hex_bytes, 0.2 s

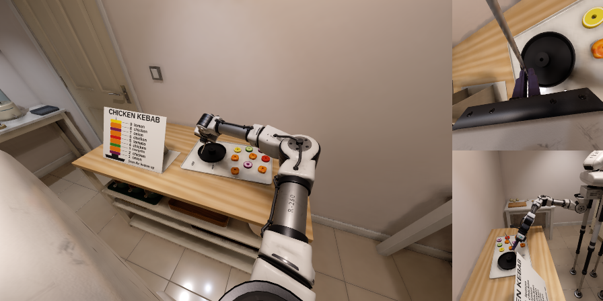R -106 469 678, -13 78 61, 91 34 -25, 5. Base. Camera 608, 0 63 78, 100 0 0

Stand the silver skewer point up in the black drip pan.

87681381683C8AA65BFF9800800800
